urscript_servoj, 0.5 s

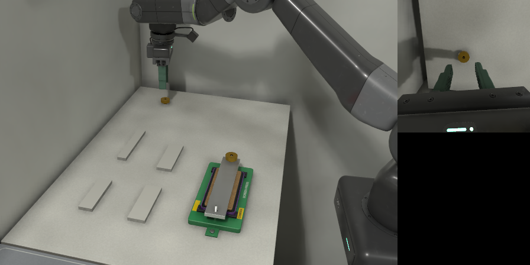R joints 32 68 32 0 81 -37, 644 -439 70, -1 0 -100, -9 100 0, 42. Torso joints 467. Camera 401 703 566, 10 -86 -50, -99 -13 3
servoj([0.5554, 1.1872, 0.5522, -0.0002, 1.4070, -0.6435])
rq_move(157)
set_torso([0.467])

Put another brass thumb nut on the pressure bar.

servoj([0.5592, 1.2265, 0.6076, 0.0031, 1.3098, -0.8044])
